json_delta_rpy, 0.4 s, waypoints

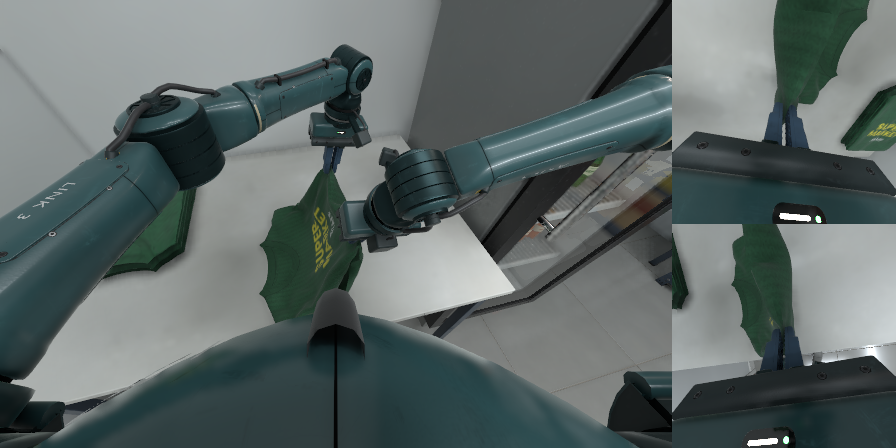R 382 -38 1031, 36 24 -90, 23 -96 -17, 5. L 584 13 1032, 3 18 -98, -22 96 17, 6. Base. Head 0 50. Camera 106 0 1395, 64 0 -77, 0 -100 0

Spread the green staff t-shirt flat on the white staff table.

{"right": {"position": {"x": 0.1, "y": -8.9, "z": -7.2}, "grip": 0.00}, "left": {"position": {"x": 1.1, "y": -8.8, "z": -6.1}, "rotation": {"roll": 0.0, "pitch": -0.2, "yaw": 0.0}}, "base": {"forward": 0.0, "left": 0.1, "turn_left": 0.0}}
